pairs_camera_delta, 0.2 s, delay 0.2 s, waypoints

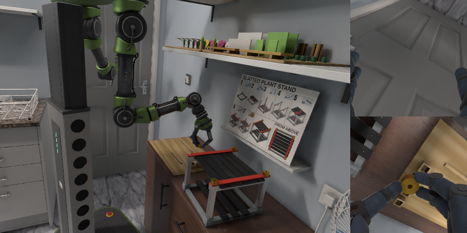R 134 146 1148, -8 94 32, -88 -22 42, 16, tips 0 -17 144, 12 16 146, -12 16 146. L -497 -315 1948, -6 68 73, -76 45 -47, 126, tips 0 75 145, 12 -74 147, -12 -74 147. Base. Camera 1471, 8 -94 -32

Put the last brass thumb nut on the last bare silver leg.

R: position x=-37 y=-12 z=-99 rotation rx=-0.3 ry=+0.8 rz=+0.3 grip=-14 thumb thumb_x=+0 thumb_y=+13 thumb_z=-6 index index_x=+0 index_y=-14 index_z=-6 middle middle_x=+0 middle_y=-13 middle_z=-5 | L: position x=+0 y=+0 z=+0 rotation rx=+0.1 ry=+0.0 rz=+0.0 | base forward=+0 left=+0 turn_left=+0.0
